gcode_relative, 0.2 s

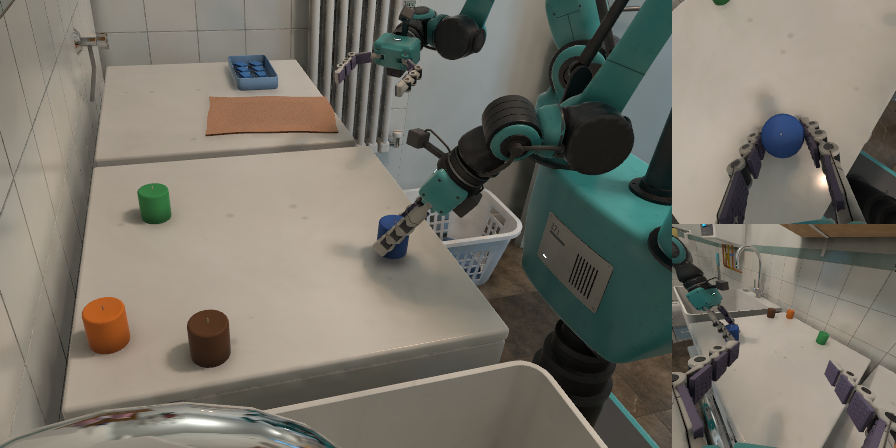R 404 -318 175, 69 68 -24, 70 -72 -1, 116. L 451 -21 39, 40 -38 -84, -68 -73 1, 48. Camera 769 659 534, -26 -80 -54, -96 28 5

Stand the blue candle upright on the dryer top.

T1 G91 G1 X0.1 Y0.0 Z0.0
T2 G91 G1 X0.0 Y0.6 Z-3.9 A0.0 B0.0 C0.0 S38.3
